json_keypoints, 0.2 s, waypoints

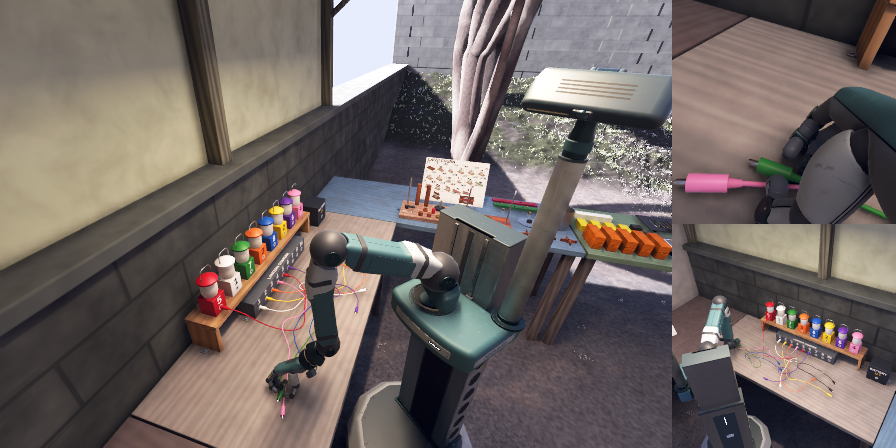R 519 -148 761, 41 27 -87, 58 -81 2, 11, tips 17 29 106, 17 65 108, 6 44 75. Base. Camera 709 447 1752, -47 -72 -51, -84 54 2
{"arm": {"points": [469.9, -180.5, 865.6, 510.2, -135.6, 760.8, 528.1, -160.5, 761.5], "thumb": [17.4, 28.9, 106.1], "index": [17.5, 65.1, 107.5], "middle": [6.1, 44.0, 74.5]}, "base": [0.0, 0.0, 0.000]}

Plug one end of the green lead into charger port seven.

{"arm": {"points": [469.9, -177.6, 859.6, 509.8, -130.6, 755.5, 527.4, -155.6, 755.5], "thumb": [17.2, 28.2, 106.0], "index": [17.8, 64.9, 107.5], "middle": [6.8, 44.4, 74.8]}}
